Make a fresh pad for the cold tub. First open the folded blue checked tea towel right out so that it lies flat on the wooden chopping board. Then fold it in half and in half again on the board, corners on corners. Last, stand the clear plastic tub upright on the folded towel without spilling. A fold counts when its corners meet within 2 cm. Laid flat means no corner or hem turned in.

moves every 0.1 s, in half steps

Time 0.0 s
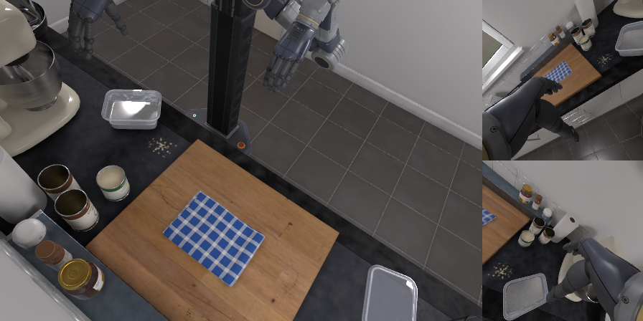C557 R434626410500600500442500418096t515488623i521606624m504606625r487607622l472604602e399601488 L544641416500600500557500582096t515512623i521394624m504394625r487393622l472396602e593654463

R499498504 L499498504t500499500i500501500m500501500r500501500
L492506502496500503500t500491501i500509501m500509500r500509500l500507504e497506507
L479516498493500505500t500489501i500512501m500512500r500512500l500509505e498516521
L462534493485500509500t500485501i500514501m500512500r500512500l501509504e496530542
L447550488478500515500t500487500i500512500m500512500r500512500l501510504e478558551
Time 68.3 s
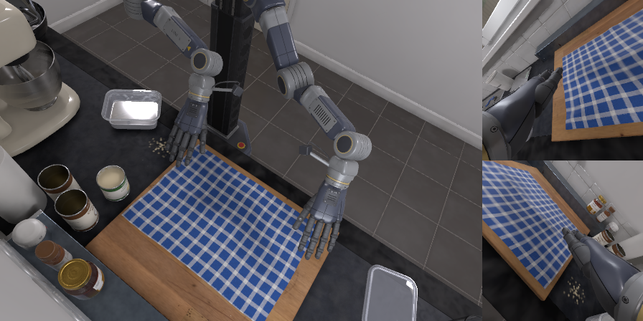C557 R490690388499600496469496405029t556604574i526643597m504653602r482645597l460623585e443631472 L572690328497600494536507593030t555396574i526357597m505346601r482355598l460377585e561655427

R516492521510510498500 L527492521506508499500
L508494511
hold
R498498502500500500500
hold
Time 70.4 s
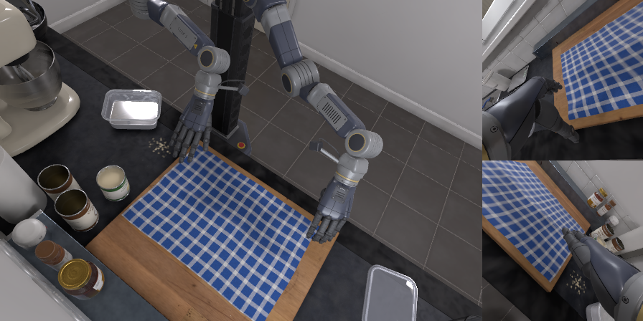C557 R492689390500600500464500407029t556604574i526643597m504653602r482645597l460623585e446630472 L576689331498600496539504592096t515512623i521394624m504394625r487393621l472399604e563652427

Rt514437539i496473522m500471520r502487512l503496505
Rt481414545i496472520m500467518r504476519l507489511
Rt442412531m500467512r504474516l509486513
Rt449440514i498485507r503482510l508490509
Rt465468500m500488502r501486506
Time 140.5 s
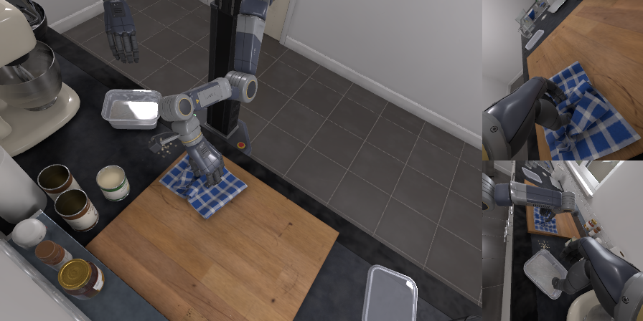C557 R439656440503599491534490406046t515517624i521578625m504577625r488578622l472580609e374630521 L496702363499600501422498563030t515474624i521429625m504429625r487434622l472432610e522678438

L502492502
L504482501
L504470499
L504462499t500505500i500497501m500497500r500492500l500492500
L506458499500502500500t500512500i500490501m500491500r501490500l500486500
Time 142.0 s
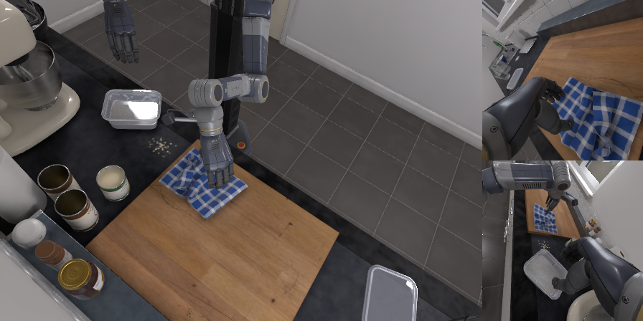C557 R439656440503599491534490406046t515517624i521578625m504577625r488578622l472580609e374630521 L501690359500600501471499596052t515487624i521419626m504420625r487419622l472417609e532679439

L509496496500538500500
L509498496498536500500
L509498496498536500500
L509496496500536500500
L509496496500536500500
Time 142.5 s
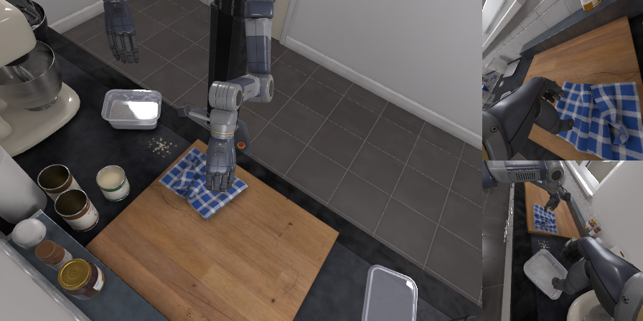C557 R439656440503599491534490406046t515517624i521578625m504577625r488578622l472580609e374630521 L503689358500600501502499600052t515487624i521419626m504420625r487419622l472417609e537680440

L511498494500538502500
L511498494500538502500
L509496496498536500500
L509496496498536500500
L509496496500536500500
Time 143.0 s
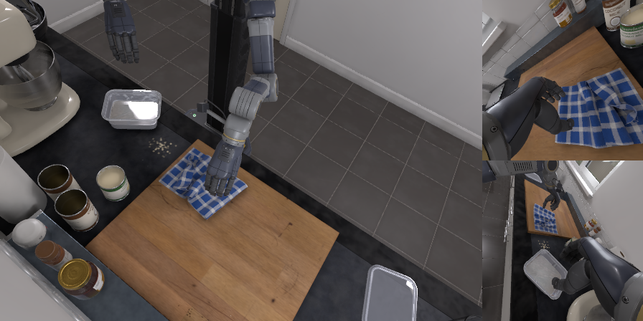C557 R439656440503599491534490406046t515517624i521578625m504577625r488578622l472580609e374630521 L506689356500600501536499593052t515487624i521419626m504420625r487419622l472417609e542678440

L509496496500538500500
L509498496500538500500
L509498496498536500500
L509496496498536500500
L509496496500536500500e518476480
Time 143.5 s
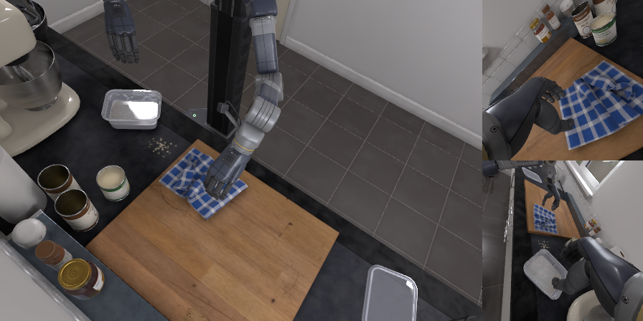C557 R439656440503600491534490406046t515517624i521578625m504577625r488578622l472580609e374630521 L509688353500600500569500573052t515487624i521419626m504420625r487419622l472417609e545674436

L509496496500538500500
L509498496500538500500
L509496496500536500500
L507496496500536500500
L507496496498536500500
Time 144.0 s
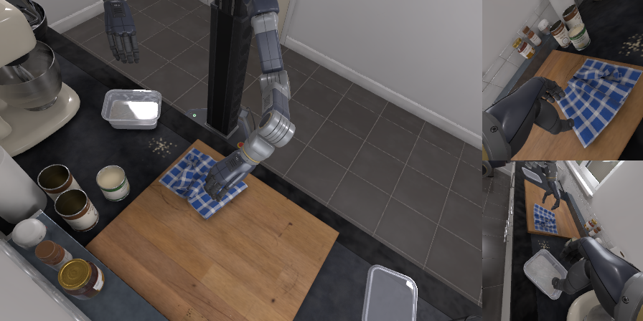C557 R439656439503600491534490406046t515517624i521578625m504577625r488578622l472580609e374630521 L511688352500600501590500545052t515487624i521419626m504420625r487419622l472417609e548667430

L508496498498532500500
L504498499500518500500
L500498502500506500500
hold
hold
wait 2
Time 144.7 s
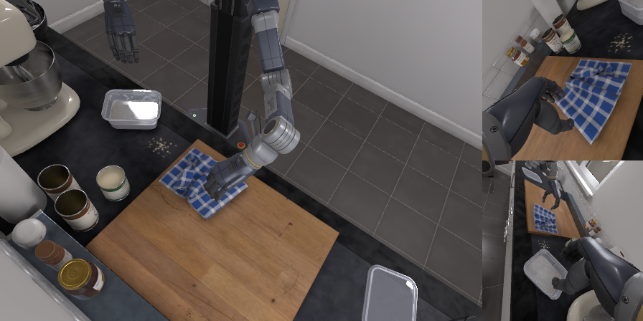C557 R439656440503600491534490406046t515517624i521578625m504577625r488578622l472580609e374630521 L512688351500600500594500534052t515487624i521419626m504420625r487419622l472417609e548664427

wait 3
Rt505502501i501504500m500501500
Rt530517498i502519499m500513503r500505500l500501500
Rt550539486i503541491m500539500r499517500l497509499
Rt549559468i505557476m500560488r497548491l493523493
Rt521567456i504546474m501559476r496553484l490536482
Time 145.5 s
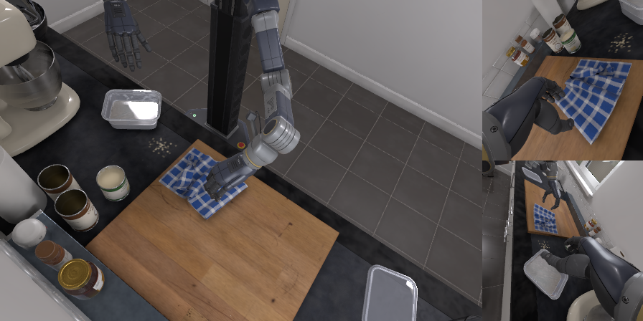C557 R439656439503600491534490406051t570560606i525627612m504625622r486609620l467595606e374630521 L512688351500600500594500534052t515487624i521419626m504420625r487419622l472417609e548664427

Rt491556460i503523482m501538477r496546477l492530482
Rt486530477i501506493l495520484
Rt492508495m500504497
Rt496497506i501496504m500481514r500493506l499501498
Rt493488514i502484512m500423519r503451522l502478514
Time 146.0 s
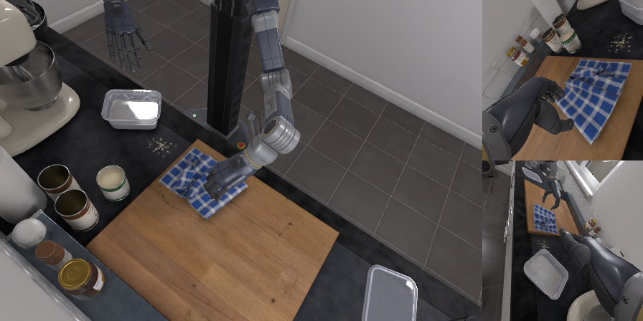C557 R439656439503600491534490406024t559599579i527636606m505641613r483638604l461620588e374630521 L512688351500600500594500534052t515487624i521419626m504420625r487419622l472417609e548664427

Rt483483517i503481513m501392483r506405501l511434510
Rt478482512i502478513m501413446r507406454l516419478
Rt480487506i501486507m501460445r506442441l513441454
Rt488494502i500491504l508479457
Rt496497500m500500493l504499483
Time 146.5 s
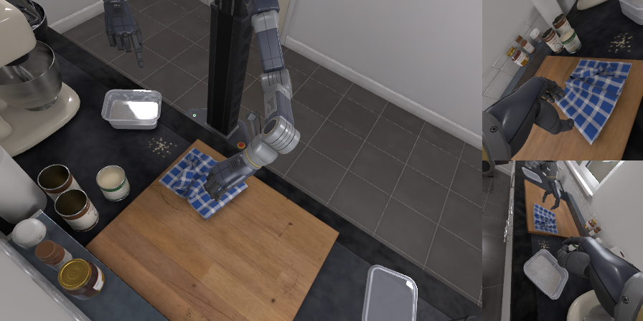C557 R439656440503600491534490406000t533580594i529611621m505540569r491536563l478537558e374630521 L512688351500600500594500534052t515487624i521419626m504420625r487419622l472417609e548664427

Rt500498501m500501495r500501494l501501495
R503502495r499502496l500500497
R511510484500502500500t500499501
R523518463500504500500m500500499
R535528442502506500500
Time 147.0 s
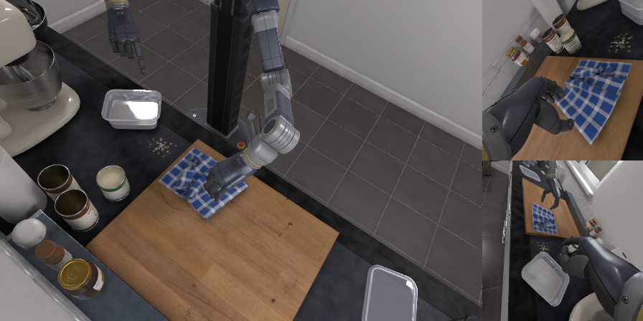C557 R441658435503600491532490406000t533578595i529610621m505541564r490538559l478537554e375630516 L512688351500600500594500534052t515487624i521419626m504420625r487419622l472417609e548664427

R543536428502506502500e540502425
R548538423500506502500e548502423
R547538421500508500500e551506429
R547538421500508500500e559508429 L499498504
R545540422500508500500e562510434
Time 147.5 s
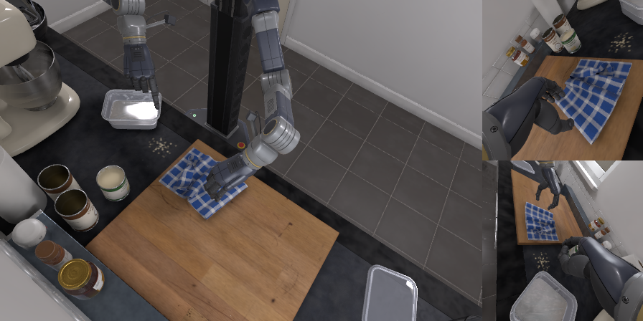C557 R455669411502600493526493404000t533578595i529610621m505540564r490538559l478537554e389631496 L512688351500600500594500534052t515487624i521419626m504420625r487419622l472417609e548664427

R545540422500508500500e569510437
R543544422500506500500e572512443
R540552425500506502500e577516448
R535556430500508500500e575514456
R532556434500508500500
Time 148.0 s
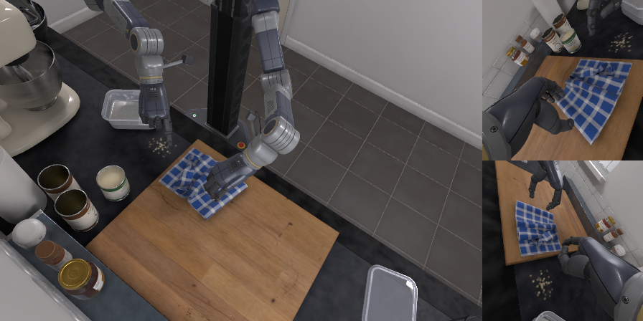C557 R466683390501600496519496402000t533578595i529610621m505540564r490538559l478537554e408634481 L512688351500600500594500534052t515487624i521419626m504420625r487419622l472417609e548664427

R524548448
R517536464498504500500
R508518480
R503506495
R500500502
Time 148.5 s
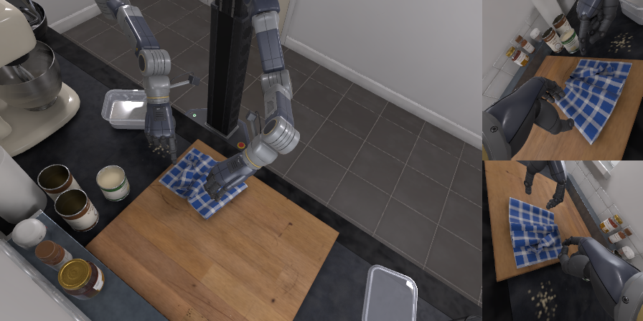C557 R469690383500600495517495402000t533578595i529610621m505540564r490538559l478537554e420637477 L512688351500600500594500534052t515487624i521419626m504420625r487419622l472417609e548664427

hold
hold
R498512500 L495514503500492500500
R496530499 L488530502500484500500
R493544497 L484542501500478502500
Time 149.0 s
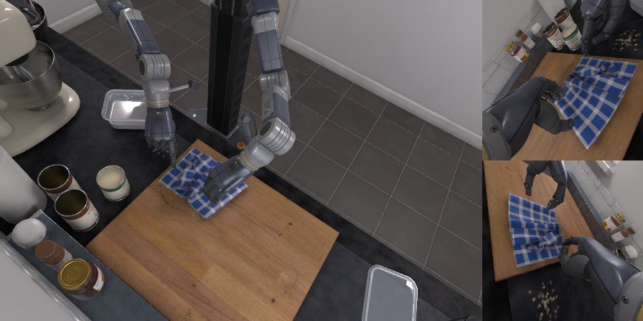C557 R469695382501600495517495402000t533578595i529610621m505540564r490538559l478537554e421638477 L510693351500600500591500541052t515487624i521419626m504420625r487419622l472417609e548666429

R493546495 L484546501498478502500
R493540497 L490538502498484500500
R498526500 L496526503
R498518502 L498518502
R499516504 L498516502
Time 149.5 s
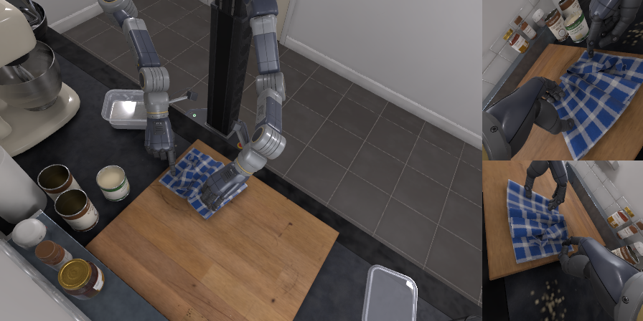C557 R468703381501600495517495402000t533578595i529610621m505540564r490538559l478537554e424643477 L508701351499600500587501550052t516487624i521419626m504420625r487419622l472417609e546672433

L500510502
R501502504
Lt499501500
Ri500499501
L501502504
Li501500499
L504502501500496500500r500501499
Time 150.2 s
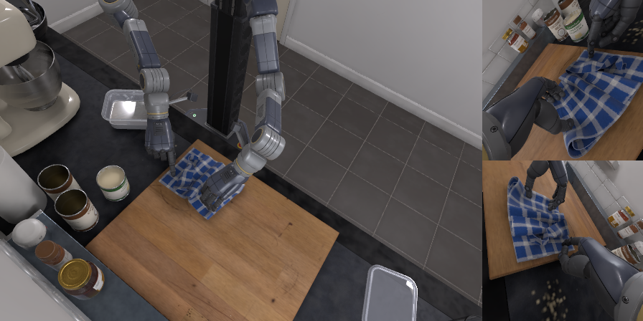C557 R468704381501600495517495402000t533578595i529610621m505540564r490538559l478537554e424644477 L508702351499600499587501550052t515486624i521420625m504420625r487419622l472417609e546672434

L512500500500490500500
Ri500499500 L518500496500488500500
L517500494500486500500m500499500
L518500496502486500500
L518500496500486500500r500500501
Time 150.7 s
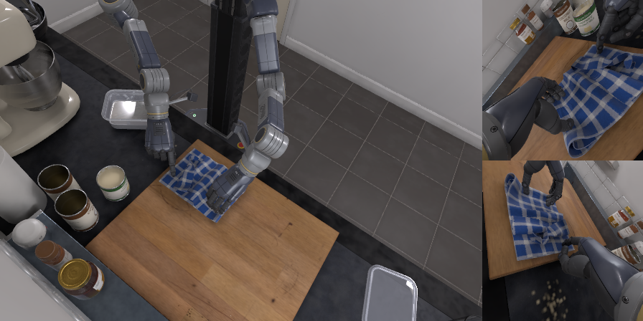C557 R468704381501600495517495402000t533578595i529610621m505540564r490538559l478537554e424644478 L512702349499600500581501559052t515486624i522419625m504420625r488420621l472417609e546673435

L518500496500486500500
L520500496500486500500
L516502497500488500500
hold
Li499500501
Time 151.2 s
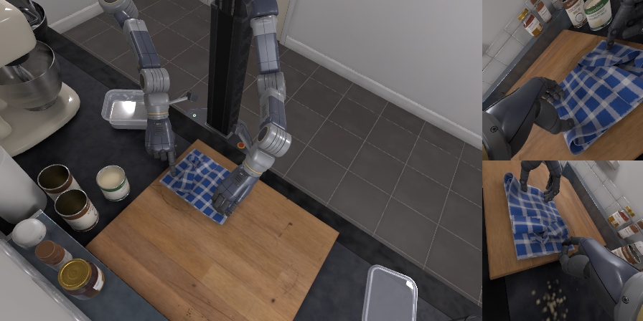C557 R468704381501600495517495402000t533578595i529611621m505540564r490538559l478537554e424644477 L515702348499600499575501567052t515486624i522419625m504420625r488419622l472417609e547674436

Ri499498501
Lm499500501
Lt498502501
R498490502
R498474502i500497501
R505458507i500498501e491474494 Lt499502500
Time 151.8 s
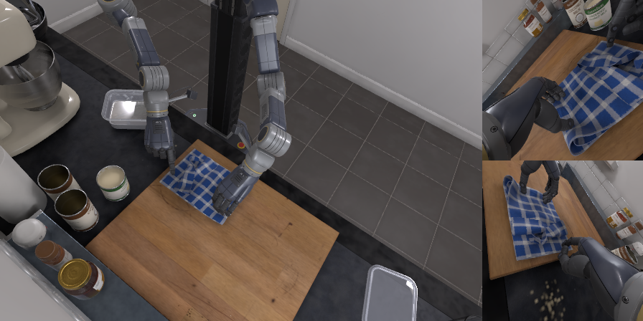C557 R468701381501600495517495402000t533578595i528608622m505540564r490538559l478537554e423643477 L515702348499600499575501567051t515486625i521420626m504420626r488419622l472417609e547674436

R515448513i500501500e489472494 L503502504
R527456523e491482498 Li500500499
R543474532e500492498 Lt499502499
R553490538e505496497 Lm500499499r500500499
R553498538
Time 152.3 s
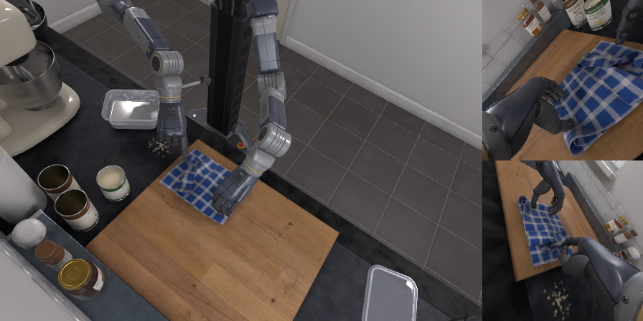C557 R478694388500600495517495402000t533578595i528610622m505540564r490538559l478537554e421638477 L515702348499600499575501567052t515487624i521420625m504420625r488420621l472417609e547674436

R541510531 Lt499502500i500500501r500499499
R524526520
R511536512 Lr500500501
R503536505
R501530504 Lm501500501
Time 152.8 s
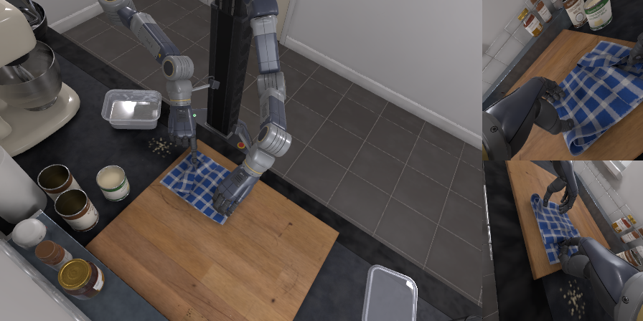C557 R483701392501600495517495402000t533578595i528610622m505540564r490538559l478537554e423642477 L515702348499600499575501567052t515487624i521420626m504420625r488419622l472417609e547674436

R501522504
R504514511
R509506523 Lt500502500i501500499
R508500529e488498502 Lm500499500
R504500532i501498500
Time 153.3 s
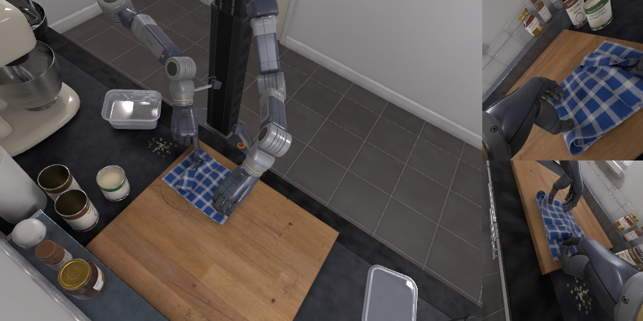C557 R484704396501600495517495402000t533578595i528612621m505540564r490538559l478537554e422644478 L515702348499600499575501567052t515487624i522420625m505420625r488419622l472417609e547674436

R498500531 Li500499500
R492500530
R486500529i500497501
R483500528 Lt500502501m499499501r500500499
R483498526
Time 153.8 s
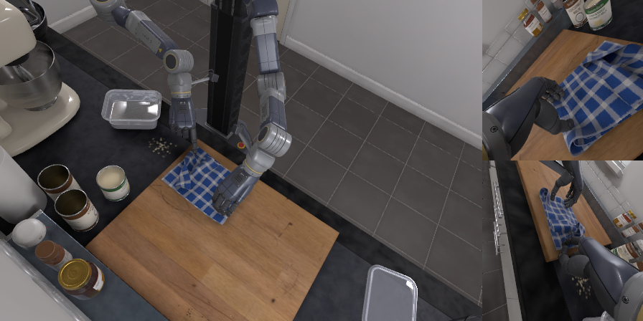C557 R482704403501600495517495402000t533578595i529610621m505540564r490538559l478537554e416645481 L515702348499600499575501567052t515487624i521420625m504420625r488419621l472417609e547674436

R480494524
R484480520e477488507 Lt500502500m500499500
R490458510 Lr500500501
R495446503i500501500
R496452503
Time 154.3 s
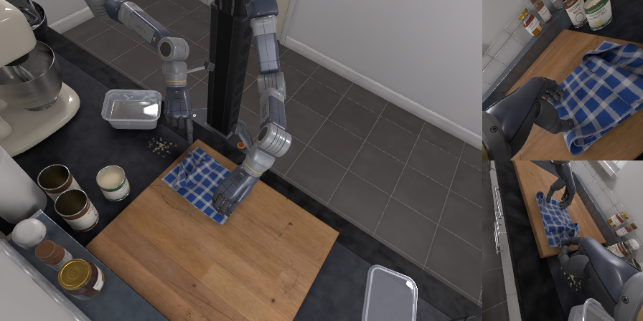C557 R479697406501600495517495402000t533578595i529609622m505540564r490538559l478537554e410642482 L515702348499600499575501567052t515487625i521419625m504420625r488419622l472417609e547674436

R498466502
hold
Lt501502500
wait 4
R500498500
Lr500500499
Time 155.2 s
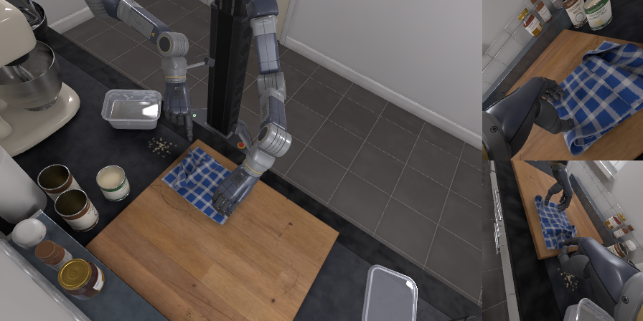C557 R478693406501600495517495402000t533578595i529610622m505540564r490538559l478537554e410640482 L515702348499600499575501567052t515487625i521419625m504420625r488419622l472417609e547674436

hold
hold
R507498486496500499500
R515498464493500497500 Lr500500501
R527496440489500498500e546494476
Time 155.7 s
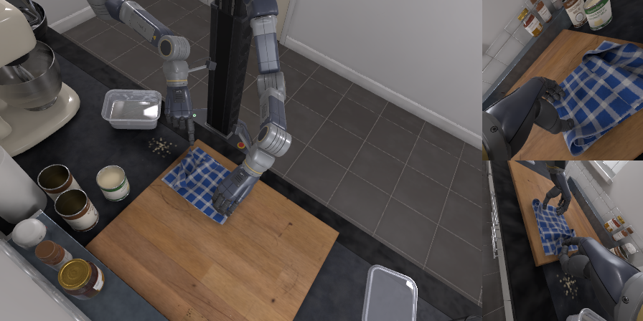C557 R480692402502600493517493402000t533578595i529610622m505540564r490538559l478537554e413641481 L515702348499600499575501567052t515487625i521419625m504420625r488419621l472417609e547674436

R535496422483500497500e558492474 Lt501502499
R536500417481500498500e567498476
R533506422481500498500e571504480 Lm499499500
R527518431483500497500e569508486
R521528443485500497500
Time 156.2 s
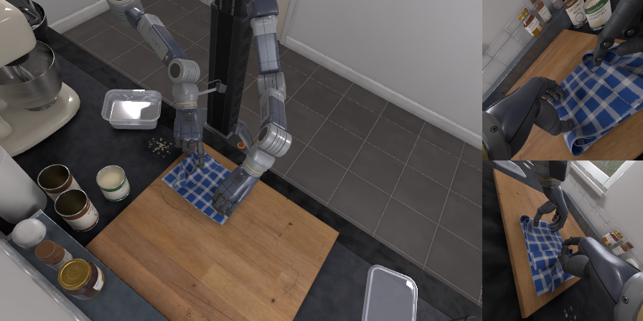C557 R489694380503598479517479404000t533578595i529610622m505540564r490538559l478537554e430640475 L515702348499600499575501566053t515487623i521419625m504420625r488419622l472417609e547674436

R512532459489500498500 Lt500501501
R507532476492500500500
R502534489 Lm500498500
R500534498
R492530502 Lr500500499
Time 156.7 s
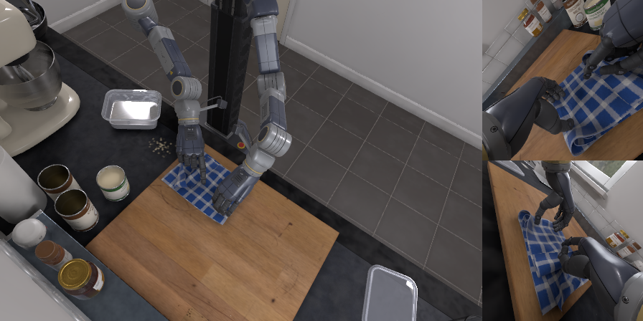C557 R491703373504596474516473405000t533578595i529610622m505540564r490538559l478537554e440644475 L515702348499600499575501567052t515487624i521419625m504419625r488419622l472417609e547674436

R486524503
R474510503
R466502503 Lm501500500
R462498504502500500500 Lr500500501
R462498506504500499500
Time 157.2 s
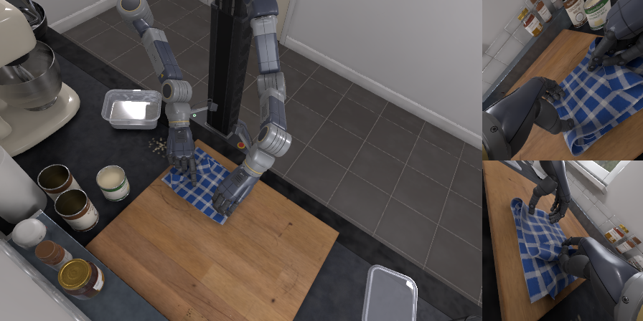C557 R483706373504597474516474405000t533578595i529610622m505540564r490538559l478537554e436646476 L515702348499600499575501567053t515487624i521419625m504419625r488419621l472417609e547674436

R460496506506500501500 Lm500500501
R458494506509500502500
R459492508509500502500
R462494512508500500500e474490501
R462494514511500502500
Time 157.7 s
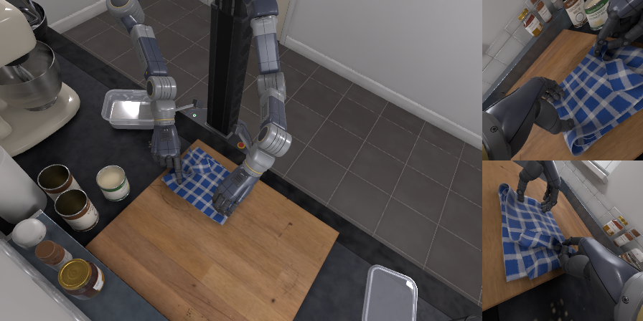C557 R473706374503598481517481403000t533578595i529610622m505540564r490538559l478537554e429645477 L515702348499600499575501567053t515487624i521419625m504419626r488419622l472417609e547674436

R462492516511500502500
R463492518511500502500 Lt500501500
R463494520509500502500
R466494523506500501500
R468490525
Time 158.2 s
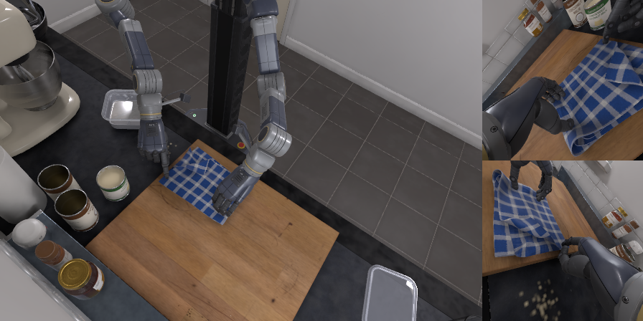C557 R462704379502599489517489402000t533578595i529610621m505540564r490538559l478537554e421644479 L515702348499600499575501567052t515487624i521419625m504419626r488419622l472417609e547674436

R482472522502500500500 Lr500500499
R498452521 Lt499501501
R519444523e483472497
R534448528
R558462535502500502500 Lm500500499r500500501
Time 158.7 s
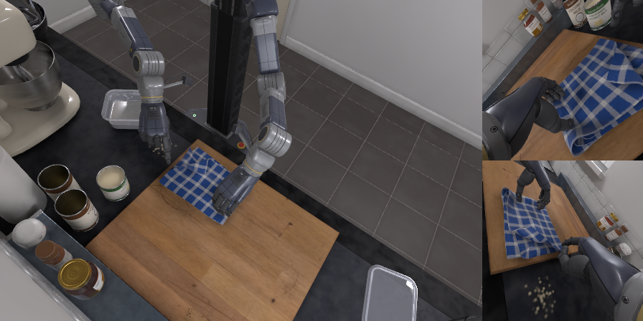C557 R466692385502599490517490402000t533578595i529610621m505540564r490538559l478537554e414640480 L515702348499600499575501567052t515486625i521419625m504419626r488419621l472417609e547674436

R573476538
R568486533502500500500 Lt500501499
R546490523502500500500
R521494512
Lm500500501
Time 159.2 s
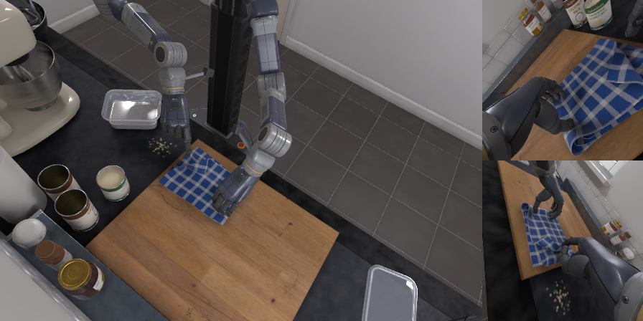C557 R479690391501600492517492402000t533578595i529610621m505540564r490538559l478537554e418638478 L516702348499600499575501567052t515486624i521419625m504419625r488419622l472417609e547674436

hold
Li499501501
R502500502
R515504491
R529510480498500500500e540496486
R548518464494500499500e564498481 Li500500499r500500499
